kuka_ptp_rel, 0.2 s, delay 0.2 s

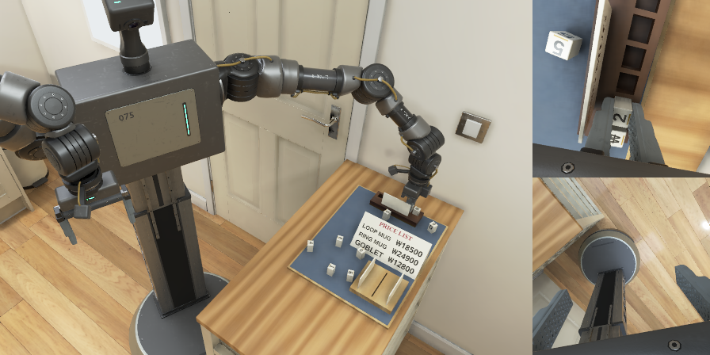R joints 154 25 -128 141 -43 32 -160, 335 -193 432, 0 0 -100, 0 -100 0, 110. L joints 73 73 -119 57 -48 18 106, 357 735 49, 0 0 -100, -39 92 0, 17. Torso joints 909. Base. Camera 1027 -174 1129, -65 35 -68, 47 88 0

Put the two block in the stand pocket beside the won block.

R: PTP_REL {A1 0.00, A2 0.05, A3 -0.03, A4 0.01, A5 -0.02, A6 -0.01, A7 -0.05}
L: PTP_REL {A1 0.04, A2 0.02, A3 0.01, A4 0.08, A5 -0.04, A6 -0.07, A7 0.02}
L: GRIP(32.2)
